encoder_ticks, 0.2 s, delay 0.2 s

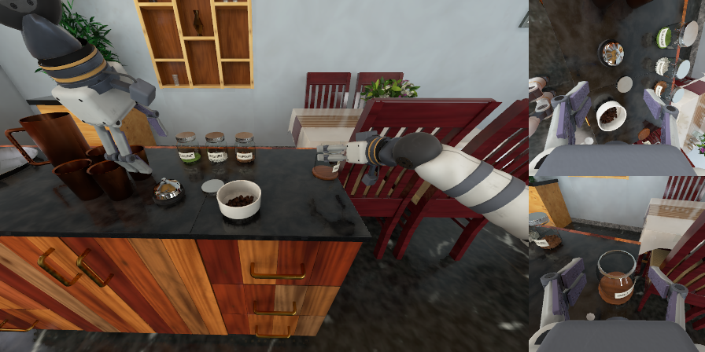R joints 83 51 122 99 -134 -48 34, 627 -212 99, 87 27 -42, 29 -96 0, 100. L joints 164 47 53 102 -67 -75 127, 453 242 186, 41 -4 -91, 90 -14 41, 86. Torso joints 415. Camera 125 2 340, 83 2 -56, 2 -100 0
2993,2623,3439,3176,525,1497,2436,100,3915,2583,2650,3211,1280,1197,3491,86,415

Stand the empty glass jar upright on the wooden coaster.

3079,2684,3455,3256,621,1409,2435,100,3915,2582,2650,3210,1280,1197,3491,86,415
